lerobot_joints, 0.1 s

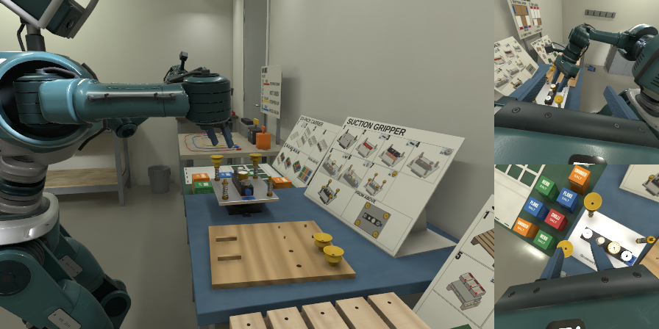R joints 91 34 -85 112 -109 77 52, 485 -50 194, 43 23 -88, 47 -88 0, 50. L joints 51 38 -19 98 -55 85 -53, 434 126 351, -15 -96 -22, -97 18 -14, 110. Torso joints 405. Base. Camera 106 -963 386, 44 86 -26, 89 -45 1
{"right_j1.pos": 91.2, "right_j2.pos": 34.2, "right_j3.pos": -84.6, "right_j4.pos": 112.5, "right_j5.pos": -109.3, "right_j6.pos": 76.9, "right_j7.pos": 52.0, "right_grip.pos": 46, "left_j1.pos": 51.3, "left_j2.pos": 38.2, "left_j3.pos": -18.7, "left_j4.pos": 98.1, "left_j5.pos": -54.6, "left_j6.pos": 85.4, "left_j7.pos": -52.8, "left_grip.pos": 100, "t1.pos": 405.0, "forward.pos": 0.0, "left.pos": 0.0, "turn_left.pos": 0.0}

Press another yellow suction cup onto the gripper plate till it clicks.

{"right_j1.pos": 90.7, "right_j2.pos": 42.6, "right_j3.pos": -83.9, "right_j4.pos": 114.6, "right_j5.pos": -109.6, "right_j6.pos": 77.9, "right_j7.pos": 52.8, "right_grip.pos": 46, "left_j1.pos": 51.3, "left_j2.pos": 38.2, "left_j3.pos": -18.7, "left_j4.pos": 98.1, "left_j5.pos": -54.6, "left_j6.pos": 85.4, "left_j7.pos": -52.8, "left_grip.pos": 100, "t1.pos": 405.0, "forward.pos": -0.2, "left.pos": -0.1, "turn_left.pos": 0.0}
